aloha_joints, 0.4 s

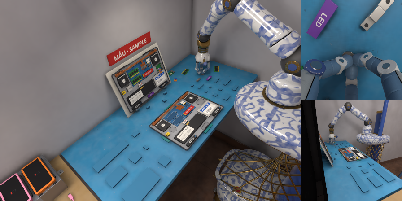R joints 8 54 -15 92 20 37 -43, 541 -163 19, 0 0 -100, 99 16 0, 0, tips 0 -6 145, 7 4 146, -8 4 146. Torso joints 579. Base. Camera 3 794 775, 56 -49 -67, -74 -67 -12
[0.136, 0.945, -0.266, 1.598, 0.353, 0.648, -0.742, 0.00, 0.000, -0.006, 0.145, 0.007, 0.004, 0.146, -0.008, 0.004, 0.146, 0.579, 0.000, 0.000, 0.000]

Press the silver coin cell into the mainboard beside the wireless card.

[0.040, 0.840, -0.286, 1.722, 0.356, 0.631, -0.652, 0.00, 0.000, -0.005, 0.147, 0.004, 0.002, 0.147, -0.005, 0.003, 0.147, 0.579, 0.000, 0.000, 0.000]
